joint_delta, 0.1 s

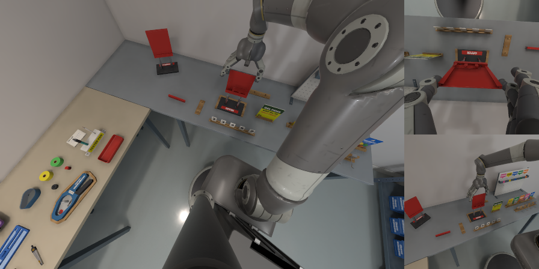R joints -17 23 16 92 -29 78 -86, 548 274 296, 0 0 -100, -16 99 0, 126, tips 0 -78 176, 30 94 176, 0 71 178, -30 95 176. Torso joints 824. Base. Camera -11 185 817, 31 18 -93, 50 -87 0

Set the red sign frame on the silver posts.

R501500501503503496501485t500522503i500500500m500465500r500501500 B500500500
